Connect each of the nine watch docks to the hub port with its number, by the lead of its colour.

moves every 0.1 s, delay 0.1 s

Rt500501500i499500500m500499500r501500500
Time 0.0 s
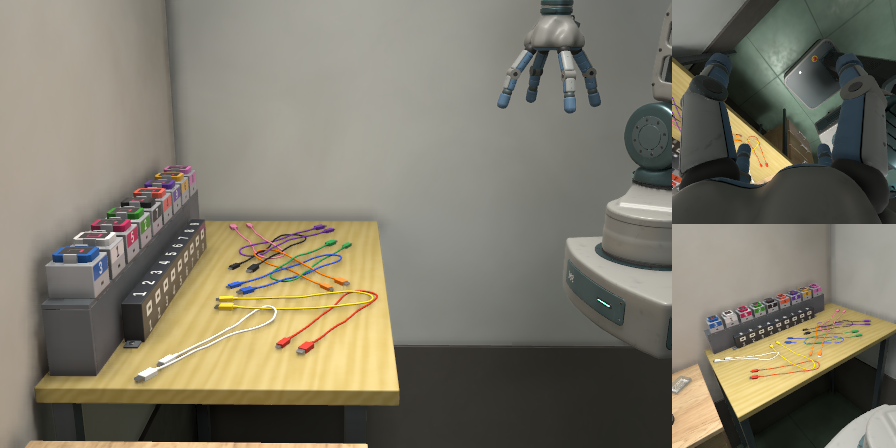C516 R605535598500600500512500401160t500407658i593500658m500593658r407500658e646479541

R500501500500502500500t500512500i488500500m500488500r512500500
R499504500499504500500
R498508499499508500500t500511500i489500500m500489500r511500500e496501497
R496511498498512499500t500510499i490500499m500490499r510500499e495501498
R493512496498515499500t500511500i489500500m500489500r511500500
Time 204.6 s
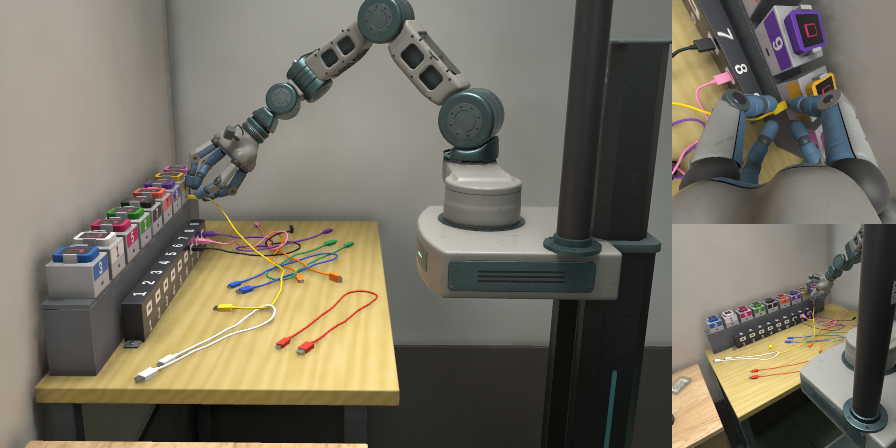C516 R426585625430569485459479589031t500475658i525500657m500525657r475500658e527497620

R502503495514494500500
R501504495515494501500i499500500
R500503496515494501500
R500502496514494501500i497500499
R500502497513495500500
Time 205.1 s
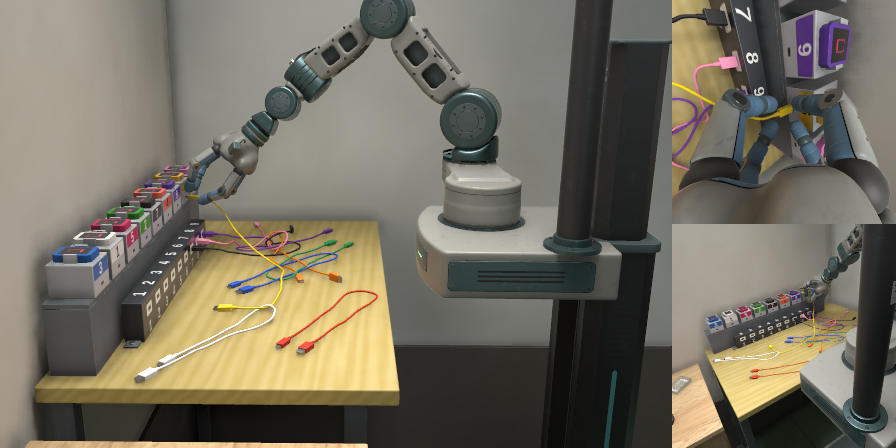C516 R427586623429571495450456575031t500475658i526500658m500525657r475500658e527494615

R500502498509497500500
R500501499
hold
hold
R501500500500503500500t500506500i495500500m500495500r506500500
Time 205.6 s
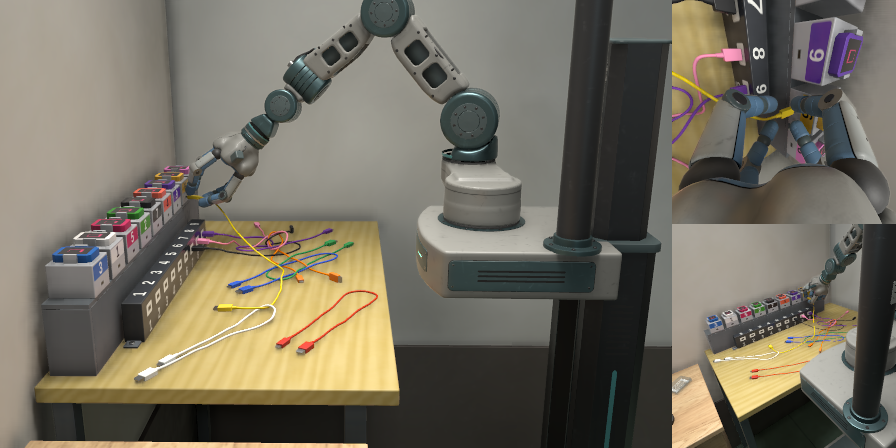C516 R427587622429571499449450570031t500475658i525500657m500525657r475500658e527494613

R502500501500504500500t500512500i489500500m500489500r512500500
R501499500500503500500i489500500m500489500r511500500
Rt500506497i491500496m500491496r510500496
R500500500t500513492i480500489m500480489r520500488
Rt500511494i485500492m500485492r516500491
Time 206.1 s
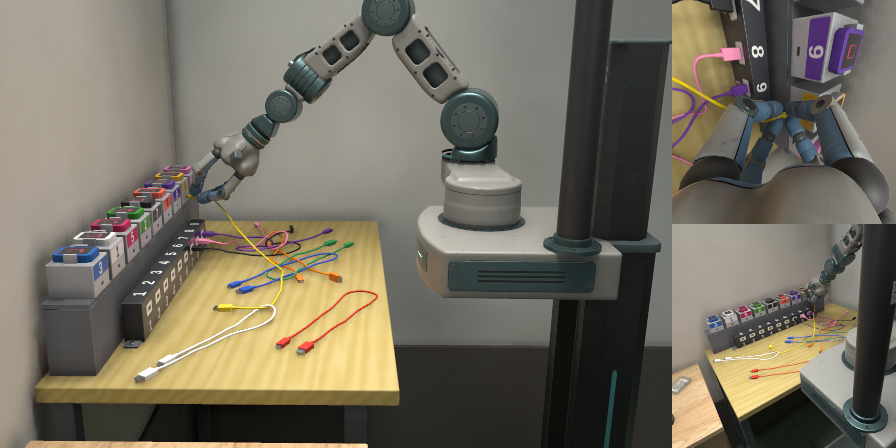C516 R427587623429571502452450572006t500486656i512500654m500512654r487500656e527493612

Rt500513494i484500492m500485492r519500490
R500500500t500518490i476500485m500478486r527500483
R498499500t500514493i483500490m500484491r521500488
R496498500t500511494i486500492m500487493r518500490
R495499500
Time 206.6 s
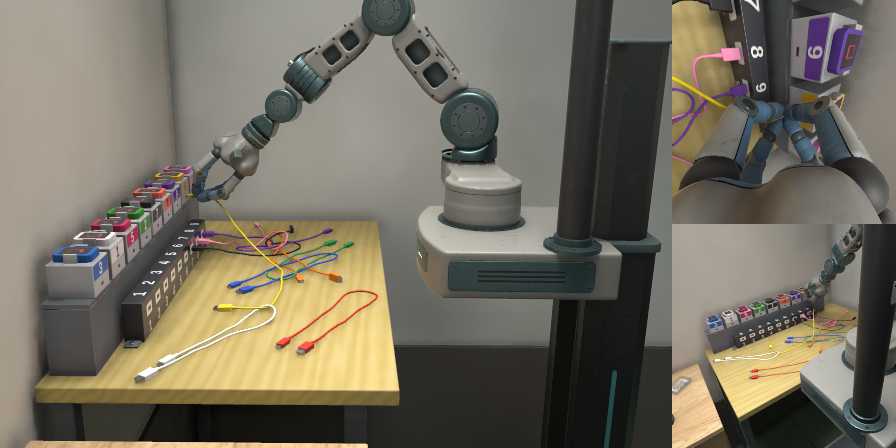C516 R427587623430571502452450572003t500487656i511500654m500509654r488500656e527493612

R494500500t500512494i485500491r519500489
R493500500t500513493i484500490m500485491r520500488
R492500500
R491500500t500513494i485500491m500486492r519500489
R490500499t500512494i485500492
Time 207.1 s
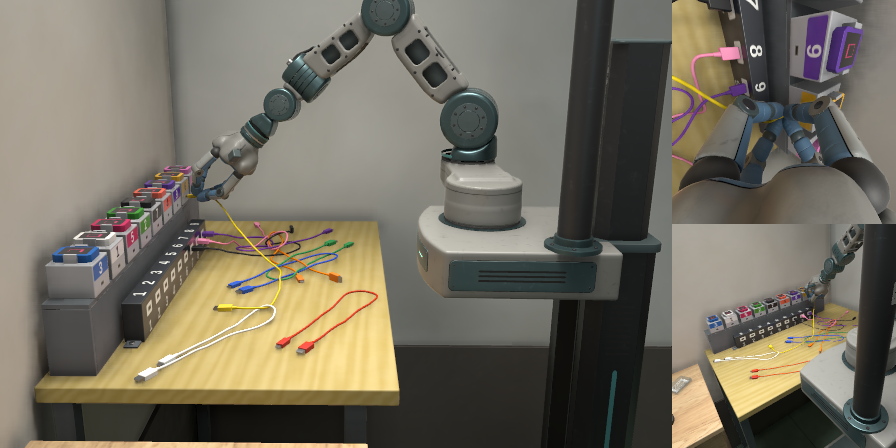C516 R427587623430571502451451572003t500487656i510500654m500509654r487500656e526494612

R490500499
Ri486500492m500488493r518500490
Rt500511494i487500492r517500490
Ri487500493r517500491
R493500500t500511495i488500493m500489494r516500491
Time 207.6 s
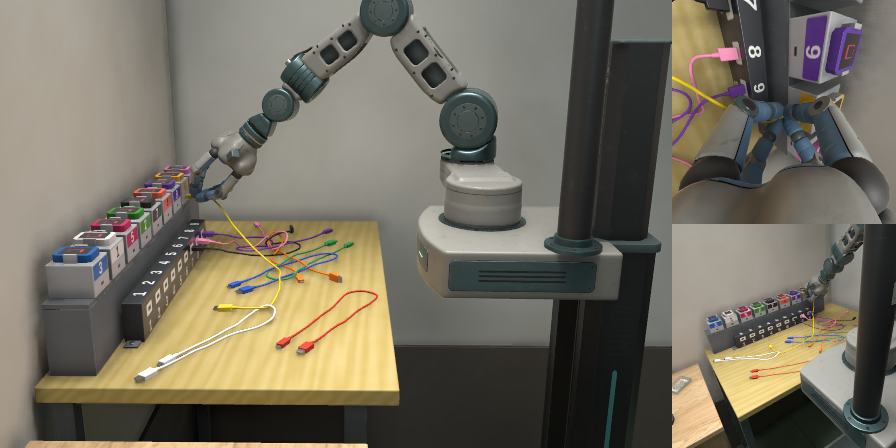C516 R426587623430571502451450572003t500487656i510500655m500509654r487500656e526494612

R497500500t500510495
R500500500m500490494
R501500499t500506497i494500496m500495497r510500494
Rt500497500i504500501m500505501r499500499
Rt500491501i511500502m500512503r491500501
R500500500t500491501m500512503r490500501
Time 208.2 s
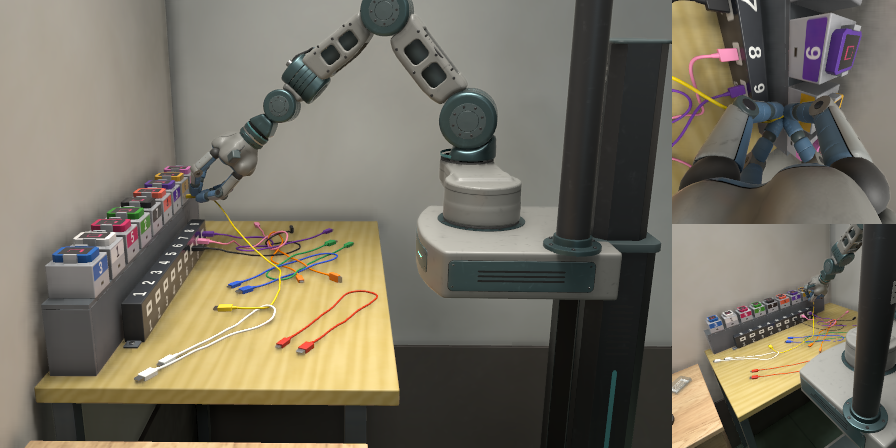C516 R427587622429571502452450572007t500485657i513500655m500511655r486500656e526493612

Rt500492501i508500502r491500501
Rt500497500i504500501r496500501
Rr499500500
Rt500501500
hold
hold
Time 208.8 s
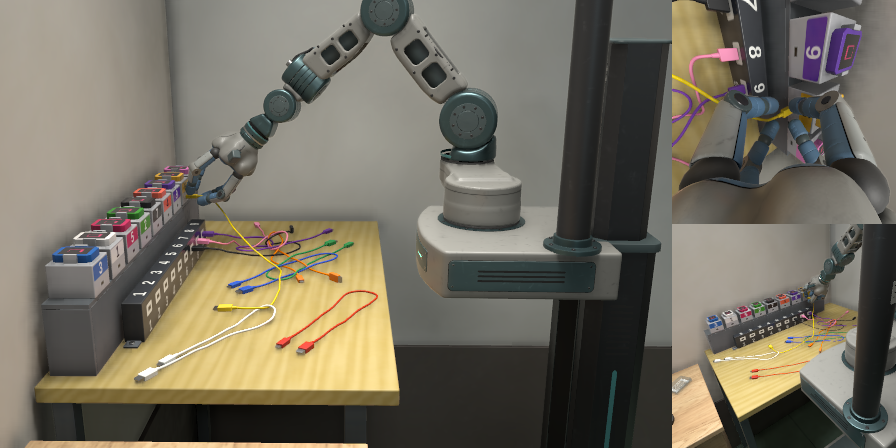C516 R427587623429571502452450572025t500478657i522500657m500522658r477500657e526493612

R501499500
hold
R503497500
R506495499
R510491499
R513489499
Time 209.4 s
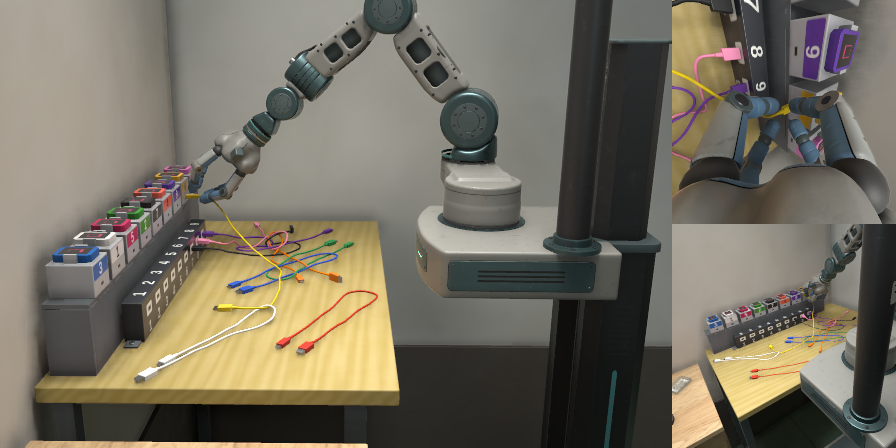C516 R429584623429571502452450572025t500478657i522500657m500522658r477500657e529492612

R515488500e520494498
R516488500
R514489500
R510492499
R505496499
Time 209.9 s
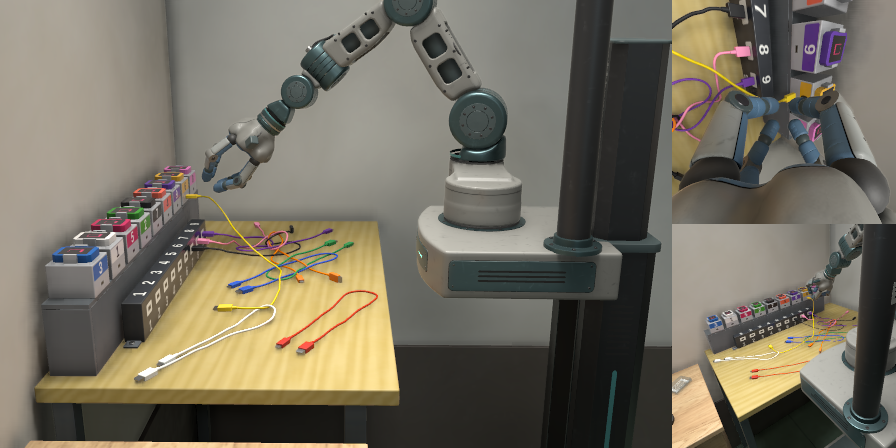C516 R436579622429571502452450572025t500478657i522500657m500522658r477500657e538488611

hold
hold
hold
R500498500500497500500t500505500i495500500m500495500r505500500
R501497499501494499500
R502496497502491498500
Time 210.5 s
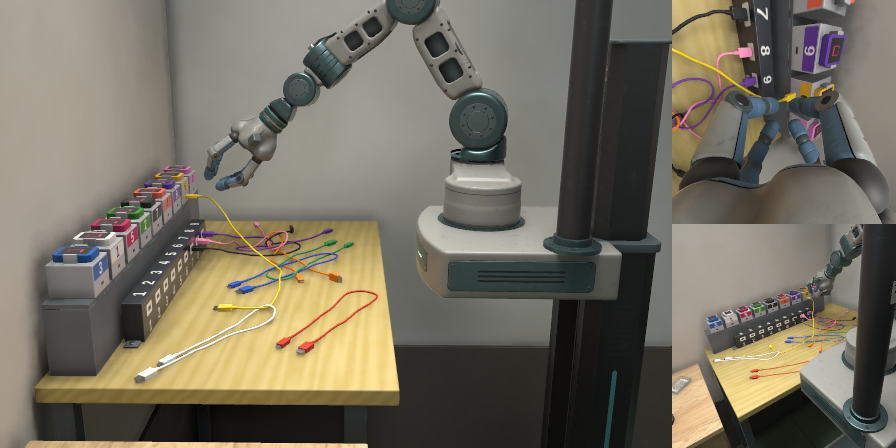C516 R437578622429571500450450570021t500480658i521500657m500520658r479500657e539488611

R502496495503487498500t500503499i496500499m500496499r504500499
R503496493503483498500t500506497i491500496m500491496r509500496
R505496493504482497500t500501500i499500500m500499500r501500500
R506497492504481497500t500499501i501500501m500501501
R506498490504481497500i504500502m500504502
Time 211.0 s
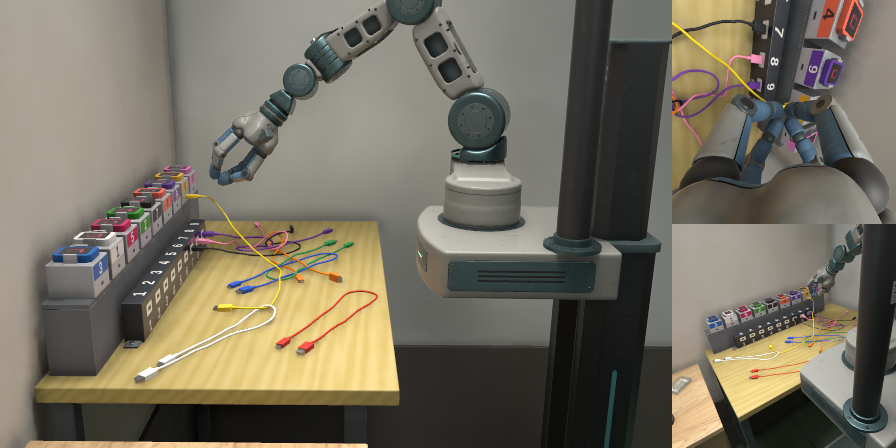C516 R439576619434574486431449551009t500485656i514500656m500514656r486500656e540488615

R506499490505481497500
R507499490505480498500
R508499489504480498500
R508500490504481498500
R508501490505481498500
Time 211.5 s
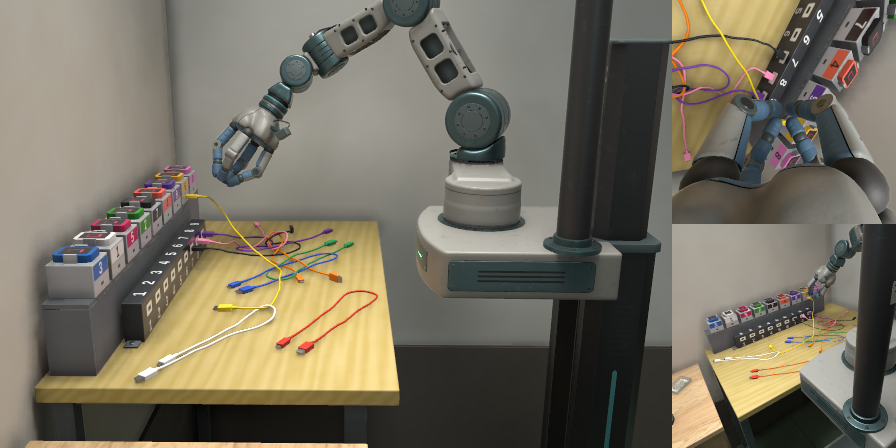C516 R444576613445579471416449519014t500483657i517500657m500517658r483500657e538489617

R508501489505481498500
R508501490505481498500
R508501490505481498500
R508502490505481499500
R509502490505481499500e495505501
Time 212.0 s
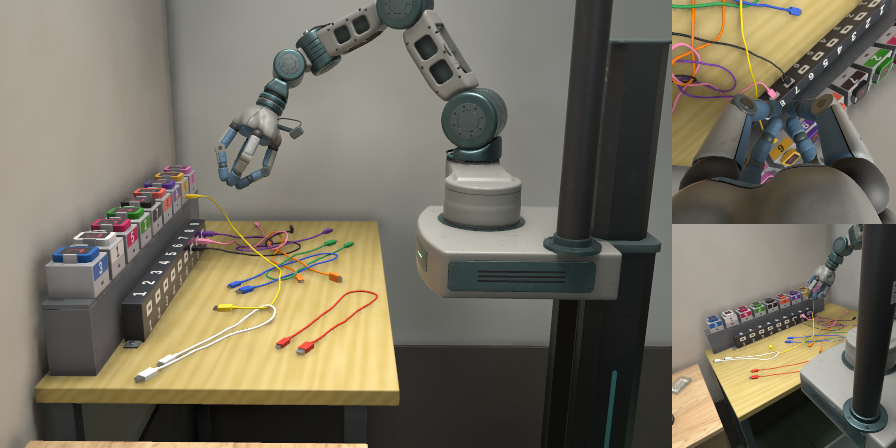C516 R448576607460583462414451483014t500483657i517500657m500517658r483500657e535491618

R509502491505481499500e495506501
R509502490505481499500
R509502490505481499500
R509503490505481499500
R509503492505481500500
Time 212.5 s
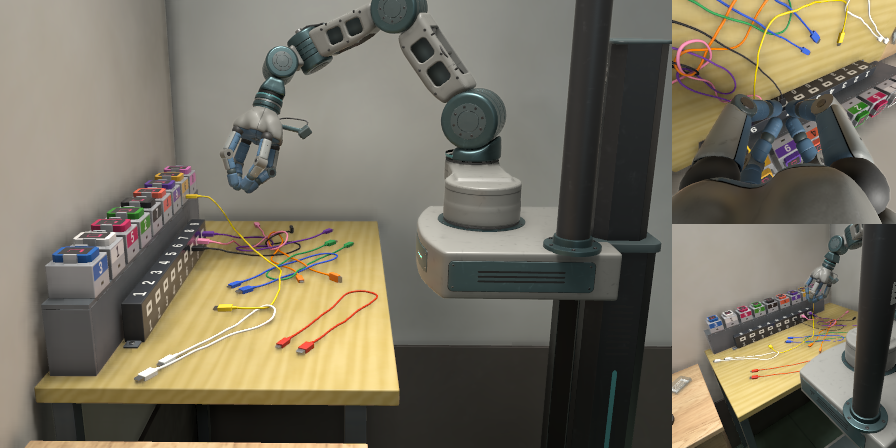C516 R454578602475588459426455451014t500483657i517500657m500517658r483500657e532492618

R509504491505481500500
R509504491505481500500
R509503491505481500500
R509503491505481500500
R509504491505481501500
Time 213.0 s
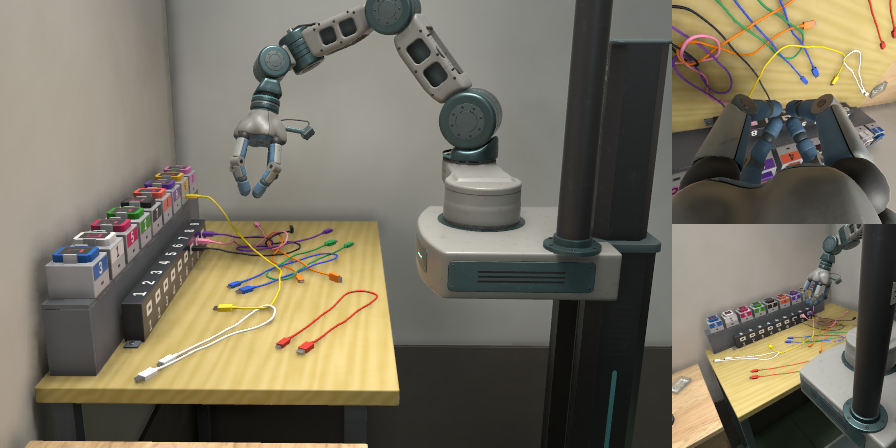C516 R459579598489591461448461424014t500483657i517500657m500517658r483500657e529493616

R509505492505481501500
R509505492506481501500
R508505492506481501500
R508505492505481501500
R508505492505481501500
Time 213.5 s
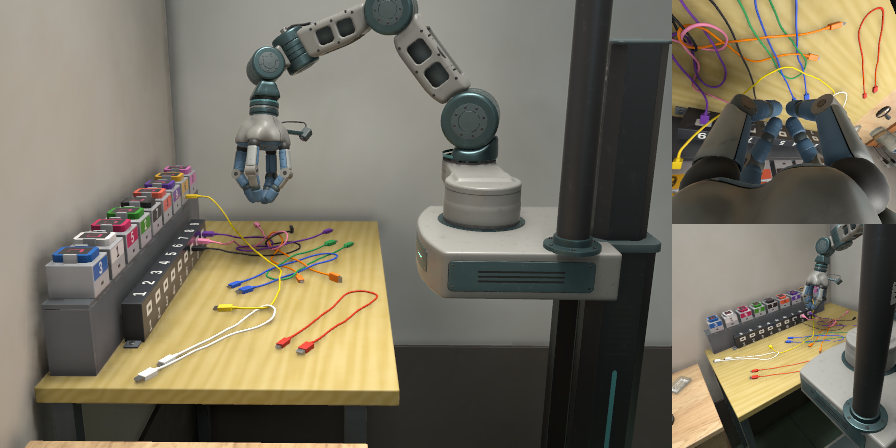C516 R464582594499595468479468408014t500483657i517500657m500517658r483500657e528493612

R508506492505481502500e503503491
R508506492505481502500
R509506492505481502500
R507507491505481502500
R507507491505481502500
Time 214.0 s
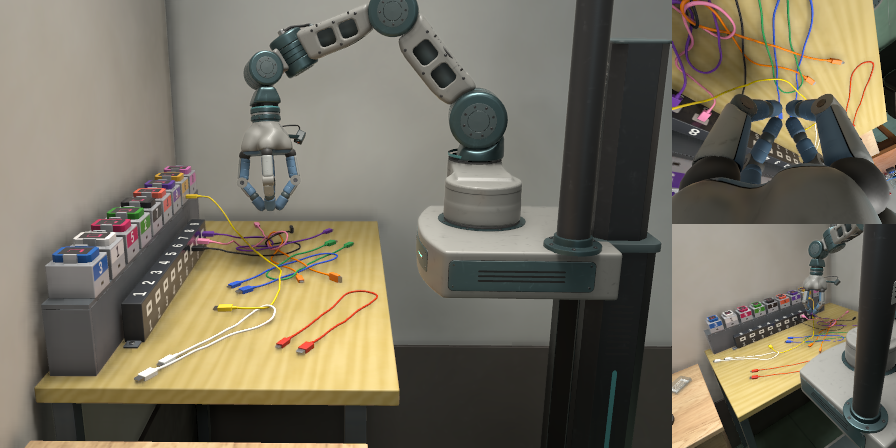C516 R469586590506597477514476404014t500483657i517500657m500517658r483500657e530494606

R508507492505481503500
R508508492505481503500
R507509491504481503500
R506510491504481503500
R507510491505481503500
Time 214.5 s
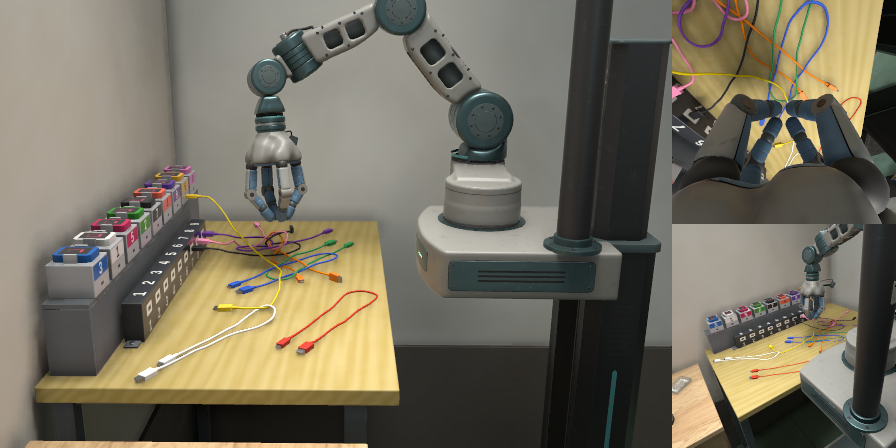C516 R473590586507599487547485413014t500483657i517500657m500517658r483500657e532493601

R507510490505481504500
R507511490504481504500
R507512490504481503500e505501489
R507514489504481503500e505503488
R508517487504482504500
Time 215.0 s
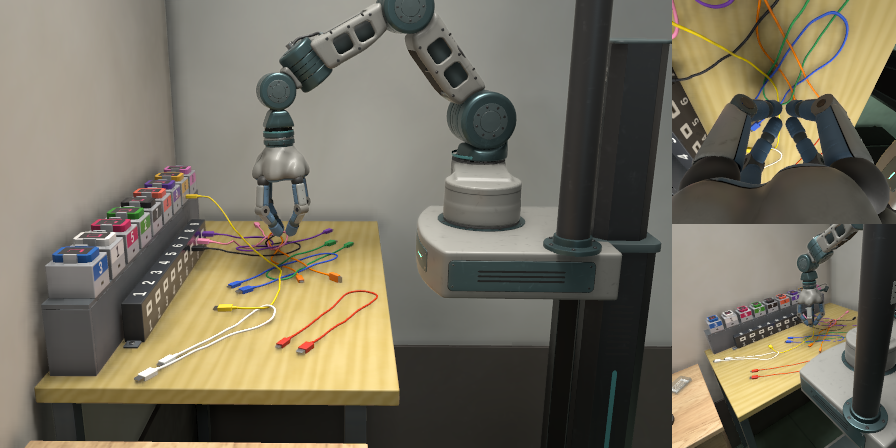C516 R476595582504600496573494432014t500483657i517500657m500517658r483500657e533492596

R510521486503486503500
R511525485501491502500t500498500i502500500m500502500r498500500
R511527486
R510527488t500498500
R506524492
